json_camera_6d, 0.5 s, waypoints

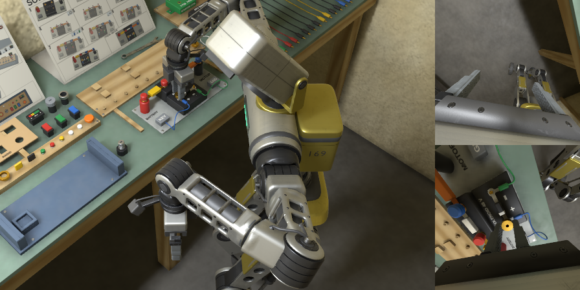R -124 -169 1898, -4 64 76, 57 64 -51, 24. L -93 198 1350, -4 64 76, -5 -77 64, 110. Base. Camera 2279, 4 -64 -76
{"right": {"position": [-0.124, -0.169, 1.898], "rotation": [0.823, -0.413, 0.390, 0.566, 0.644, -0.514], "gripper": 0.024}, "left": {"position": [-0.093, 0.198, 1.350], "rotation": [-0.998, 0.014, -0.060, -0.050, -0.766, 0.641], "gripper": 0.110}, "base": [0.000, 0.000, 0.000]}

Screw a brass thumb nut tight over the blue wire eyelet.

{"right": {"position": [-0.124, -0.166, 1.901], "rotation": [0.920, -0.276, 0.279, 0.391, 0.714, -0.581], "gripper": 0.000}, "left": {"position": [-0.093, 0.198, 1.350], "rotation": [-0.998, 0.014, -0.060, -0.050, -0.766, 0.641], "gripper": 0.110}, "base": [0.000, 0.000, 0.000]}
